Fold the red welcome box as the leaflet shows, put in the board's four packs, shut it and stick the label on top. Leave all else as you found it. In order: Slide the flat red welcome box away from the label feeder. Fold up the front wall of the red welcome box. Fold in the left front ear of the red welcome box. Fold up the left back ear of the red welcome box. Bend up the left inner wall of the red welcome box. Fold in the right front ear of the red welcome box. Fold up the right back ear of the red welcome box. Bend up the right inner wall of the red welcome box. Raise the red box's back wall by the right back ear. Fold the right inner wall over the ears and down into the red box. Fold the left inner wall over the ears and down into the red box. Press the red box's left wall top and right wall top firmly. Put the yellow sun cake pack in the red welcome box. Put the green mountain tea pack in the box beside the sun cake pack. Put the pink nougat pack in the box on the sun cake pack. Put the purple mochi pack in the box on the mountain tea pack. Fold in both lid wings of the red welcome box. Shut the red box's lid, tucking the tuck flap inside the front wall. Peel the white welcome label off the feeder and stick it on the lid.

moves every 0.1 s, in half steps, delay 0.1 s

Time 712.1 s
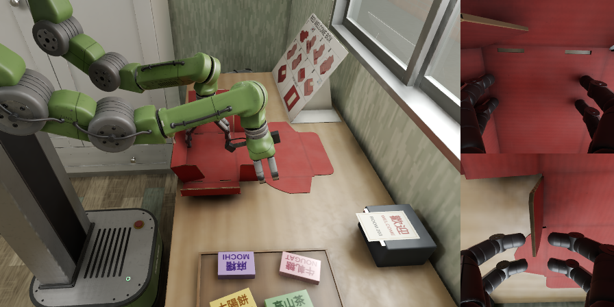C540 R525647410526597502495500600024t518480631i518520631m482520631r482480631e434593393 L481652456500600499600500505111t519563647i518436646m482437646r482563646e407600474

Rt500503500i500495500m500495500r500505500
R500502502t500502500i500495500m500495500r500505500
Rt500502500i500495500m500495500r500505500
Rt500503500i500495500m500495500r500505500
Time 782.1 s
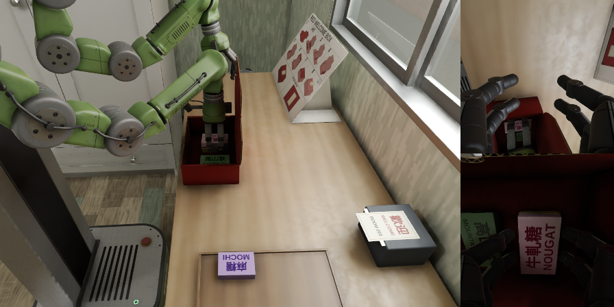C540 R487647450500600500497500600061t518463647i518540646m482538647r482463647e433599396 L493617501522597494597478503050t519533647i518467647m482467647r482533647e418591472

R498480499i500498500
R497448497
R495426487i500498500
R494416473
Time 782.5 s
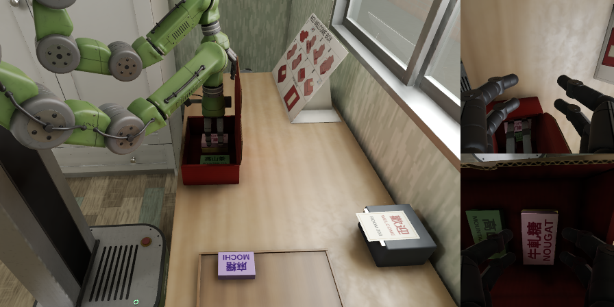C540 R486640449500600500497500600064t518461646i518540646m482539646r482461647e433598396 L493617501522597494597478503050t519533647i518467647m482467647r482533647e418591472

R492430448
R494458415
R497482390
R500492379
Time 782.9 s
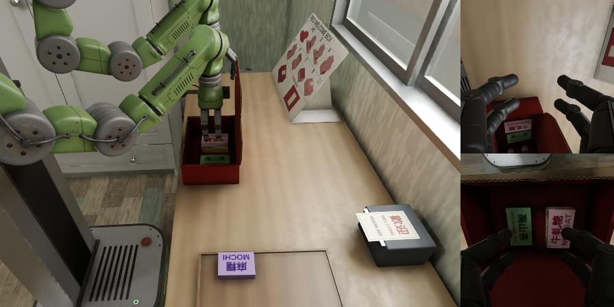C540 R485628435501600501497499600063t518461646i518539647m482539646r482461647e431594390 L493617501522597493597478503050t519533647i518467647m482467647r482533647e418591472

R503496374498500500500
R508498375498500499500
R508498375
R506498375
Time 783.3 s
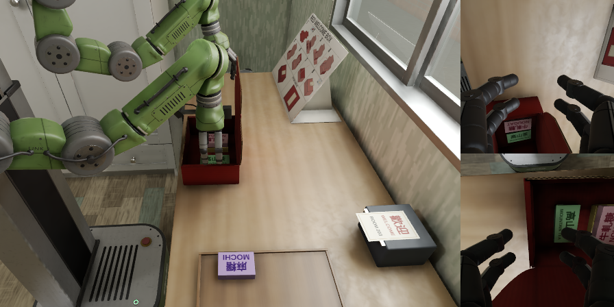C540 R487627409501600501497499600063t518461646i518539647m482539646r482461647e424593375 L493617501522597494597478503050t519533647i518467647m482467647r482533647e418591473

R506498375
R506498375498502500500
R513500378
R524504381
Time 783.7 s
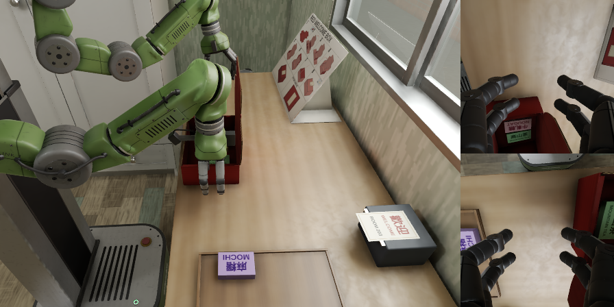C540 R488626382501600501498499600063t518461646i518539647m482539646r482461647e418592366 L493617501522597494597478503050t519533647i518467647m482467647r482533647e418591473

R532508384
R537510387499500502500
R540510388
R541510388
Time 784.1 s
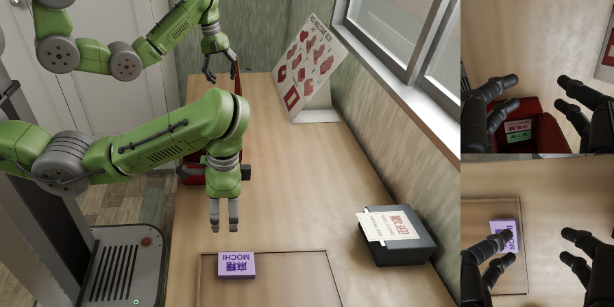C540 R496628357500600501498499600063t518461646i518539647m482539646r482461647e422592360 L493617501522597494597478503050t519533647i518467647m482467647r482533647e418591473

R531508413
R512502456
hold
hold
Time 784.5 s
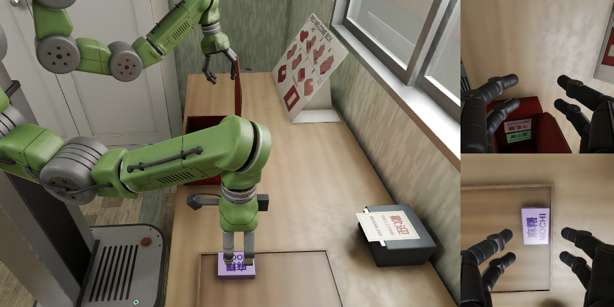C540 R502630343500600501498499600063t518461646i518539647m482539646r482461647e429591355 L493617501522597494597478503050t519533647i518467647m482467647r482533647e418591473

hold
hold
R500534498498502500500e494514501
R501568498
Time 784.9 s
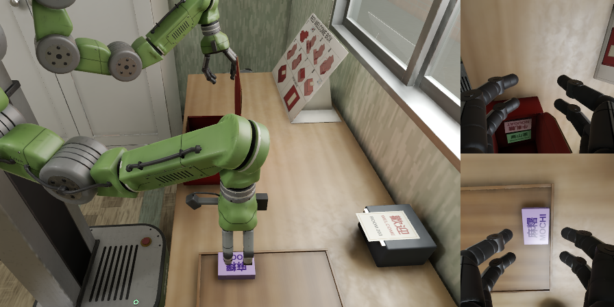C540 R501630343500600500498500600063t518461646i518539647m482539646r482461647e429591355 L493617501522597494597478503050t519533647i518467647m482467647r482533647e418591473

R501572498
R500558498
R498550499
R498542500
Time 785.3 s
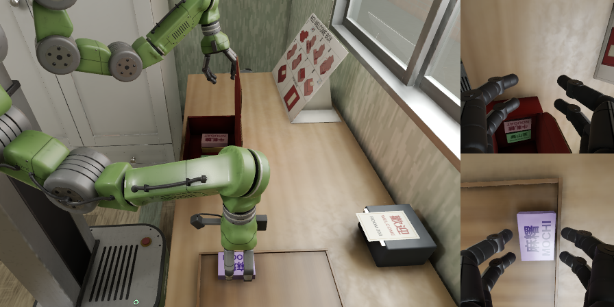C540 R502644342499600500499500600063t518461646i518539647m482539646r482461647e428598355 L493617501522597494597478503050t519533647i518467647m482467647r482533647e418591473

R498524500
R498506500500500498500
hold
hold
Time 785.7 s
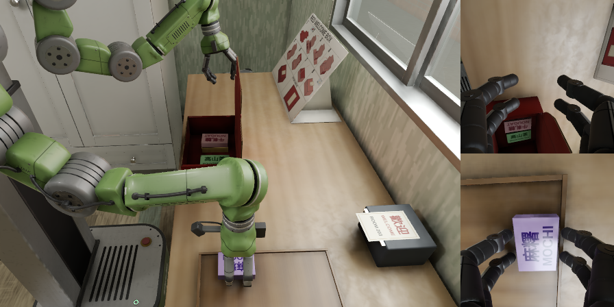C540 R502650342500600499499501600063t518461646i518539647m482539646r482461647e427601355 L493617501522597494597478503050t519533647i518467647m482467647r482533647e418591473

hold
hold
R498498499
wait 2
Rt500503500i500497500m500497500r500503500
Rt500505500i500495500m500495500r500505500
Ri500495500
Rt500505500i500499500m500500501r500505500
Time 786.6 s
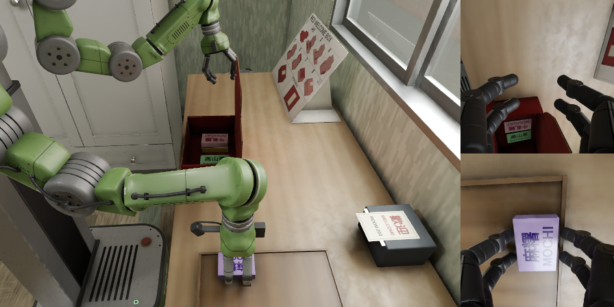C540 R502650342500600499499501600058t518464647i518537647m482538647r482463647e427601355 L493617501522597494597478503050t519533647i518467647m482467647r482533647e418591473

R498498499t500505500i500501500m500501500r500505500
Rt500505500r500505500
Rt500505500r500505500
Rt500499500r500505500
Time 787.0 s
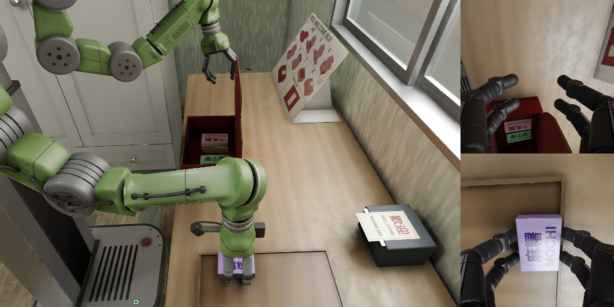C540 R502650342500600499499501600054t518469647i518538647m482538647r482468647e427601355 L493617501522597494597478503050t519533647i518467647m482467647r482533647e418591473

Rt500501500i500499500m500499500r500501500
Rt500504499i500493499m500493499r500505499
Rt500509498i500488498m500488498r500511497
Rt500511497i500485497m500485497r500515496
R498496500t500510498m500486498
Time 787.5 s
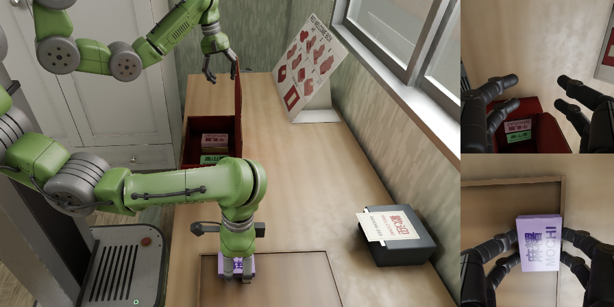C540 R502650342500600499499501600051t518470646i518537646m482537646r482470646e427601355 L493617501522597494597478503050t519533647i518467647m482467647r482533647e418591473

R498478500i500486498r500513497
R498456500
R498438500
R498432500
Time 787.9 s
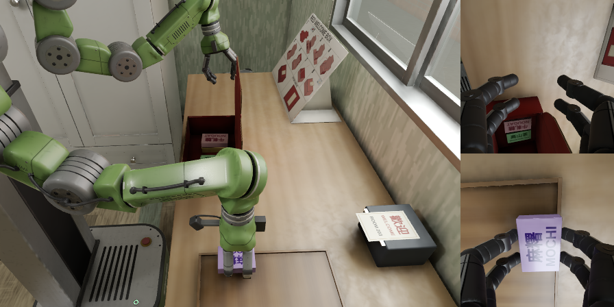C540 R502643342500600499499501600050t518471646i518536646m482537646r482471646e427599355 L493617501522597494597478503050t519533647i518467647m482467647r482533647e418591473

R500454498
R500484498
hold
R498498500
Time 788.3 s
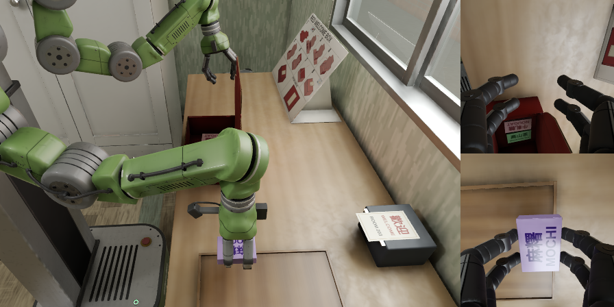C540 R502636342500600499499501600050t518471646i518536646m482537646r482471646e428594355 L493617501522597494597478503050t519533647i518467647m482467647r482533647e418591473

hold
R496496507
R481480541
R466464582
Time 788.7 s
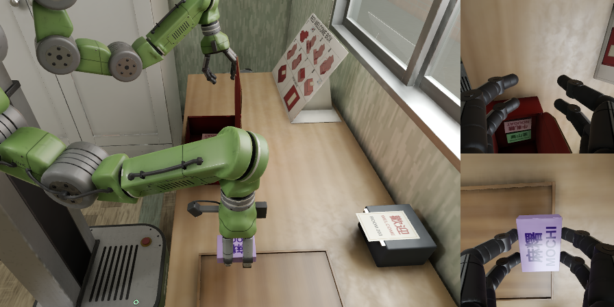C540 R501635344500600499499501600050t518471646i518536646m482537646r482471646e428594355 L493617501522597494597478503050t519533647i518467647m482467647r482533647e418591473

R462462601
R463470607502498500500
R457480607501498498500
R452486604501498498500
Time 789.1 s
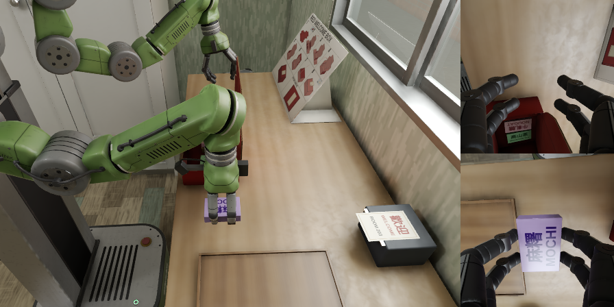C540 R493628366501600499498501600050t518471646i518536646m482537646r482471646e421592361 L493617501522597494597478503050t519533647i518467647m482467647r482533647e418591473

R463490603
R478494606
R491500609
R499502609
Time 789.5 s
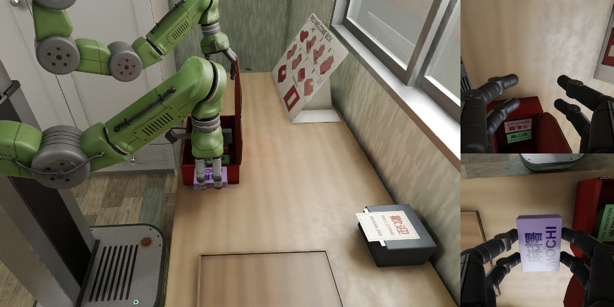C540 R486626389502600499498501600050t518471646i518536646m482537646r482471646e417593366 L493617501522597494597478503050t519533647i518467647m482467647r482533647e418591473

R501502609502500501500
R499502609
R499504603502500501500
R499512593
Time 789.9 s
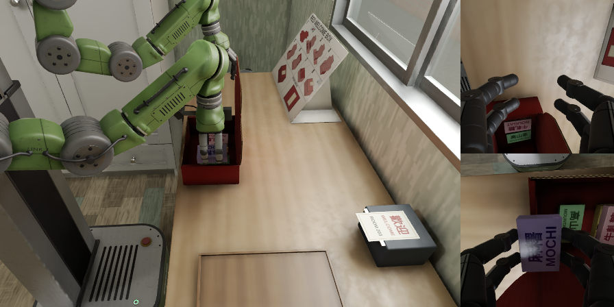C540 R487628413501600499498501600050t518471646i518536646m482537646r482471646e424593375 L493617501522597494597478503050t519533647i518467647m482467647r482533647e418591473

R500532572
R501552547
R502562524502500500500
R503562512
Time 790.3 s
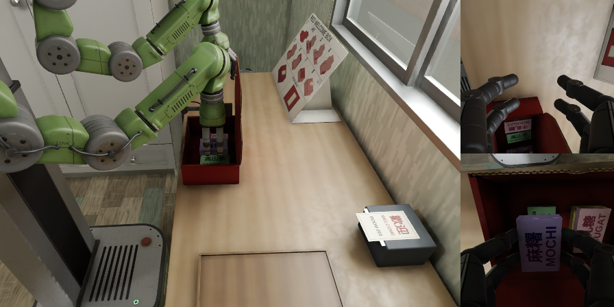C540 R487636427500600499498501600050t518471646i518536646m482537646r482471646e429598383 L493617501522597494597478503050t519533647i518467647m482467647r482533647e418591473

R501550504
R498536500
R498518499
R500504498
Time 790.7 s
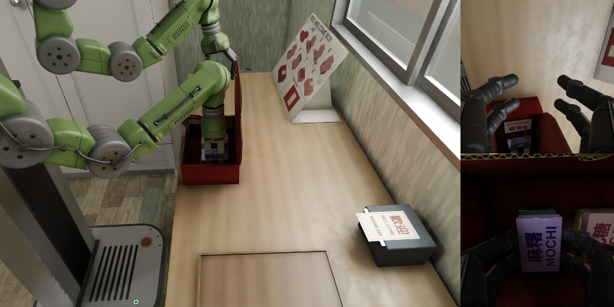C540 R487647429500600499498501600050t518471646i518536646m482537646r482471646e428604384 L493617501522597494597478503050t519533647i518467647m482467647r482533647e418591473

hold
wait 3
R499500496
hold
hold
